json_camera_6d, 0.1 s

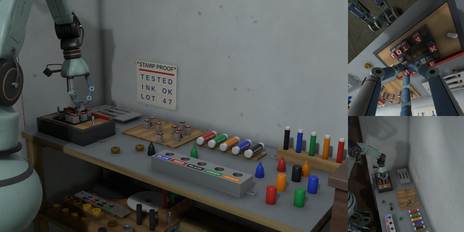R -324 -49 1494, 11 97 21, 21 -23 95, 13, tips 0 -14 147, 12 7 146, -14 8 147. Base. Camera 517, 1 -96 -29
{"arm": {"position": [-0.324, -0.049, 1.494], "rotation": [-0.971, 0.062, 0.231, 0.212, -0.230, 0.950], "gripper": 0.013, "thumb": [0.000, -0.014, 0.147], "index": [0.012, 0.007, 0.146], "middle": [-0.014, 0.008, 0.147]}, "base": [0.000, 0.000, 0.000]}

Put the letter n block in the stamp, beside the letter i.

{"arm": {"position": [-0.327, -0.036, 1.497], "rotation": [-0.973, 0.058, 0.224, 0.206, -0.223, 0.953], "gripper": 0.000, "thumb": [0.000, -0.006, 0.143], "index": [0.005, 0.004, 0.143], "middle": [-0.004, -0.001, 0.141]}, "base": [0.000, 0.000, 0.000]}
